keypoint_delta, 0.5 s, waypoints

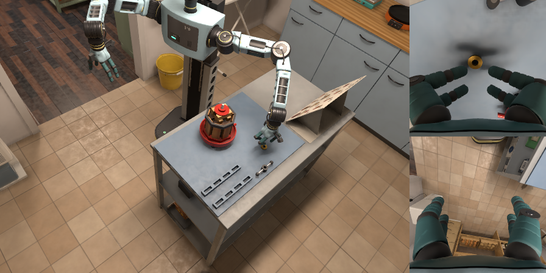R -387 943 1053, 0 100 0, 84 0 -55, 112, tips 19 -66 131, 19 66 131, -19 66 131, -19 -66 131. L 432 1219 901, -1 100 1, -89 0 -46, 29, tips 19 22 109, 19 -22 109, -19 -23 109, -19 24 109. Base. Camera 1285, 7 80 60, 100 -9 0

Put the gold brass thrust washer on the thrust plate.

R499500500 L505562501499500498507500501t500500500i500500500m500500499r500500499 B500500500
